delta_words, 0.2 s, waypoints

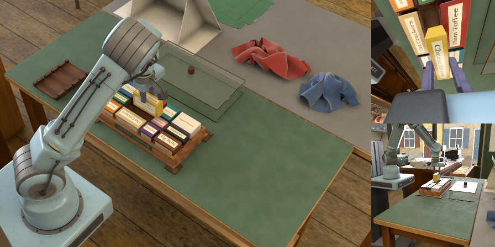R -96 1072 1005, 0 100 -1, 60 0 80, 29. Base. Camera 1219, 2 76 64, 100 -3 0

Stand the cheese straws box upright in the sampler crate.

R left 26 down 7 away 11 tipaway 0 close 29 B500500500
